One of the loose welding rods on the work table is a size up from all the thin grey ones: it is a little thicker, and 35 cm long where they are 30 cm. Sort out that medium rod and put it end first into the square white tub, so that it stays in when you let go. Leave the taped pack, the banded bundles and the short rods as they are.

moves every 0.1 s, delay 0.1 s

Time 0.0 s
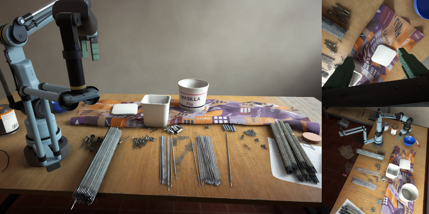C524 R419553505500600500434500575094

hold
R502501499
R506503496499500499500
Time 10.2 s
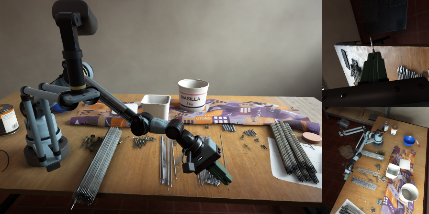C524 R550619379571567479433574508003

R496459534494488506500
R496458534494489506500
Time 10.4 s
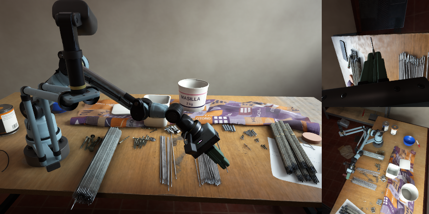C524 R549610387570569481429571498003

R496458535494488507500
R496458535494488507500
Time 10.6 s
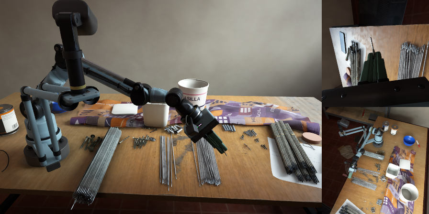C524 R548599396567572484426566487003

R496459535494488506500
R496462536494488506500
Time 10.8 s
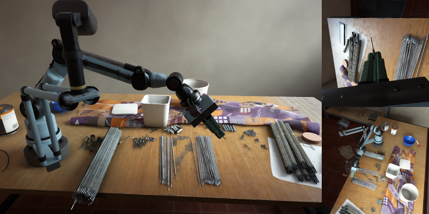C524 R547590403565575487424561477003

R496467537494488506500
R495472540493487507500
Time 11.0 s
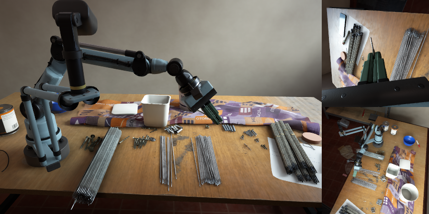C524 R546582410562577489424557468003

R495478542493486508500
R495483544492485508500
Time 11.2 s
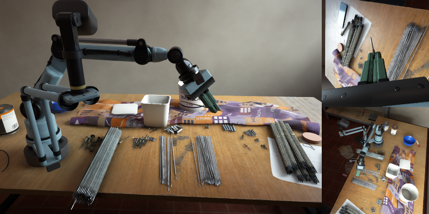C524 R544577419559580491425551458003

R495487545492485508500
R495490541493486508500
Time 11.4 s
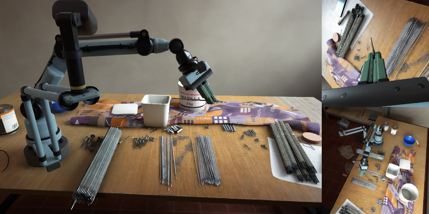C524 R543574428555583492427544447003

R496492534494489507500
R497495524496492504500
